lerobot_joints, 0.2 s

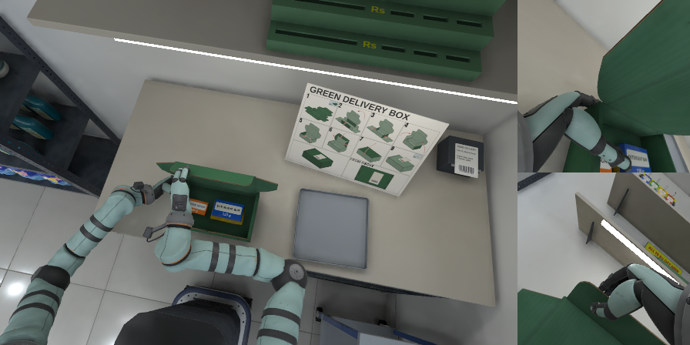R joints 68 23 -58 113 15 -106 112, 537 44 1119, 78 16 -61, 62 -1 79, 14, tips 13 25 104, 18 51 106, 3 51 106. L joints 32 33 -26 89 90 -47 82, 555 80 920, 0 -99 -12, -86 -6 51, 81, tips 12 10 103, 18 -89 104, 4 -90 105. Torso joints 268. Base. Camera 314 -193 1861, 34 6 -94, 19 -98 1
{"right_j1.pos": 67.5, "right_j2.pos": 23.1, "right_j3.pos": -58.2, "right_j4.pos": 113.3, "right_j5.pos": 14.8, "right_j6.pos": -106.3, "right_j7.pos": 111.7, "right_grip.pos": 17, "right_thumb_x.pos": 12.9, "right_thumb_y.pos": 24.8, "right_thumb_z.pos": 104.4, "right_index_x.pos": 17.7, "right_index_y.pos": 51.5, "right_index_z.pos": 105.6, "right_middle_x.pos": 3.5, "right_middle_y.pos": 51.2, "right_middle_z.pos": 105.5, "left_j1.pos": 31.6, "left_j2.pos": 33.0, "left_j3.pos": -25.6, "left_j4.pos": 88.8, "left_j5.pos": 90.5, "left_j6.pos": -46.6, "left_j7.pos": 82.5, "left_grip.pos": 100, "left_thumb_x.pos": 12.3, "left_thumb_y.pos": 10.4, "left_thumb_z.pos": 103.1, "left_index_x.pos": 17.8, "left_index_y.pos": -88.9, "left_index_z.pos": 103.9, "left_middle_x.pos": 3.8, "left_middle_y.pos": -89.5, "left_middle_z.pos": 105.3, "t1.pos": 268.0, "forward.pos": 0.0, "left.pos": 0.0, "turn_left.pos": 0.0}

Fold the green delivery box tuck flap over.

{"right_j1.pos": 67.5, "right_j2.pos": 23.1, "right_j3.pos": -58.3, "right_j4.pos": 113.4, "right_j5.pos": 14.8, "right_j6.pos": -106.2, "right_j7.pos": 111.7, "right_grip.pos": 6, "right_thumb_x.pos": 12.9, "right_thumb_y.pos": 28.8, "right_thumb_z.pos": 104.4, "right_index_x.pos": 17.7, "right_index_y.pos": 45.5, "right_index_z.pos": 105.6, "right_middle_x.pos": 3.5, "right_middle_y.pos": 45.2, "right_middle_z.pos": 105.5, "left_j1.pos": 31.6, "left_j2.pos": 33.0, "left_j3.pos": -25.6, "left_j4.pos": 88.9, "left_j5.pos": 90.5, "left_j6.pos": -46.6, "left_j7.pos": 82.5, "left_grip.pos": 100, "left_thumb_x.pos": 12.3, "left_thumb_y.pos": 10.5, "left_thumb_z.pos": 103.1, "left_index_x.pos": 17.6, "left_index_y.pos": -89.1, "left_index_z.pos": 103.6, "left_middle_x.pos": 3.7, "left_middle_y.pos": -89.2, "left_middle_z.pos": 105.4, "t1.pos": 268.0, "forward.pos": 0.1, "left.pos": -0.1, "turn_left.pos": 0.0}
